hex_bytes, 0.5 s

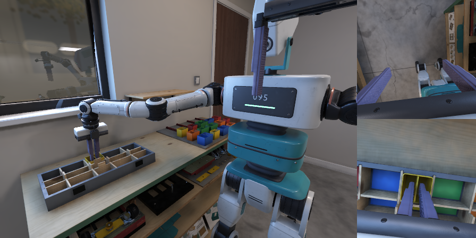R -414 382 724, -10 99 9, 70 1 71, 13. L 202 30 275, 0 100 0, -72 0 70, 128. Base. Camera 443, 0 26 97, 100 2 0

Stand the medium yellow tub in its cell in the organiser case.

7BBA1A5DC7F67F17FFDE6800800800800800800000800800800
